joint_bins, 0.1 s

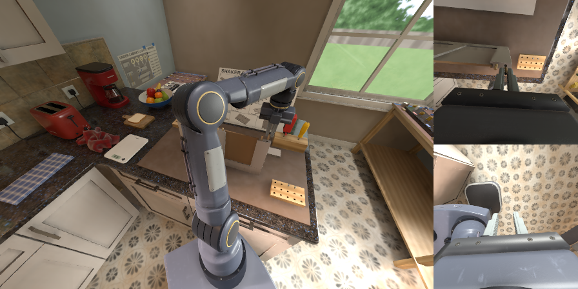R joints -46 -40 -32 127 141 -96 -160, 201 -331 1125, -1 0 -100, 0 -100 0, 32. L joints 31 5 20 83 -21 89 32, 391 392 1211, 0 -1 -100, 70 -72 1, 6. Torso joints 578. Base. Head 65 45. Camera 5 74 1595, 30 64 -70, 91 -42 0

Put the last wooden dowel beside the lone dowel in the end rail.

128 128 128 128 128 128 128 75 128 129 128 127 128 128 129 0 128 128 128 128 128 128
